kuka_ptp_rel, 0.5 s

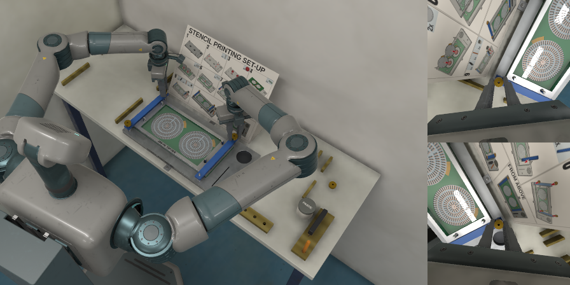R joints 100 36 -108 98 -84 77 -163, 630 -200 68, 0 0 -100, 68 -74 0, 24. L joints 92 26 -97 81 -88 84 167, 697 147 69, 0 0 -100, -92 -39 0, 26. Torso joints 682. Base. Camera -203 -545 1339, 50 26 -83, 46 -89 0

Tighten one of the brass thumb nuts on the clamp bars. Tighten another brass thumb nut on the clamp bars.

R: PTP_REL {A1 1.37, A2 -0.44, A3 -2.08, A4 -0.20, A5 1.22, A6 -1.23, A7 51.15}
R: GRIP(18.3)
L: PTP_REL {A1 -0.63, A2 -0.04, A3 1.17, A4 -0.28, A5 -0.44, A6 0.75, A7 -52.07}
L: GRIP(18.8)
